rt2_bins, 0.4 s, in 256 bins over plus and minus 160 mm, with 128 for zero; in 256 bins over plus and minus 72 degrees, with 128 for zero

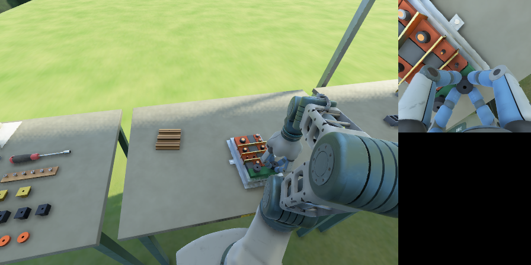R 346 -212 81, 0 0 -100, -100 -2 0, 23, tips 0 -21 156, 21 0 156, 0 22 157, -22 0 156. Base. Camera 19 147 651, 69 -14 -71, -20 -98 0

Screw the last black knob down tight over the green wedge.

0 128 128 128 128 128 159 221 128 120 131 139 128 133 128 143 135 116 128 134 128 128 128
